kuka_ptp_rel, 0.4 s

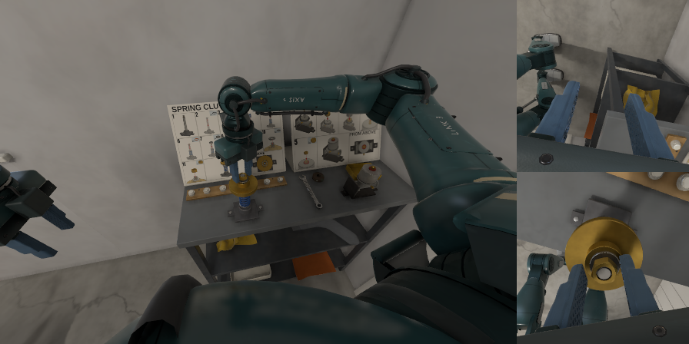R joints 100 36 -95 104 -82 88 48, 444 -124 176, 0 0 -100, 34 -94 0, 33. L joints 129 57 -125 117 -73 80 -49, 395 260 196, -1 0 -100, 98 -19 -1, 46. Torso joints 421. Base. Camera 106 -32 505, 68 -28 -68, -39 -92 0

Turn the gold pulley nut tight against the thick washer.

R: PTP_REL {A1 -1.23, A2 0.21, A3 1.49, A4 0.34, A5 -1.10, A6 0.90, A7 -50.32}
